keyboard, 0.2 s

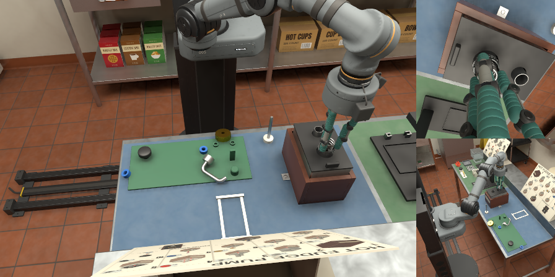R 283 611 518, 0 100 0, -94 0 33, 29. Base. Camera 1571, -3 75 66, 100 3 0

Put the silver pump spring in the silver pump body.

> z15
